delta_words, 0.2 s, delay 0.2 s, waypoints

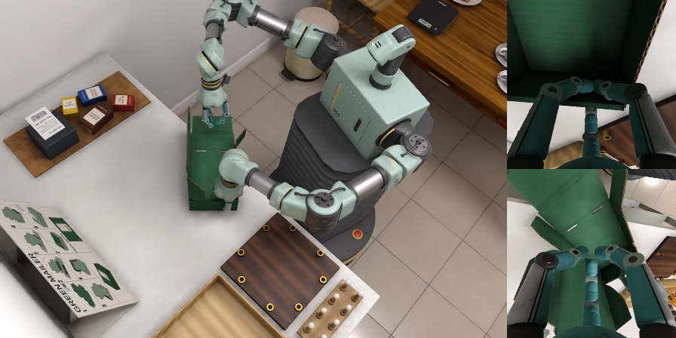R 20 1330 928, 9 97 -23, 49 -25 -84, 11, tips 0 -14 147, 12 7 147, -12 7 147. L 72 1440 693, -5 100 -1, 80 5 59, 5, tips 0 9 143, 7 -1 142, -13 -8 146. Base. Camera 1489, 10 86 49, 99 -11 0

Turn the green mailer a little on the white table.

R right 0 open 1i501500500m500500500 L right 11 up 1 away 1 ccw 8 close 5t500489494i487503492m519514487 B500500500
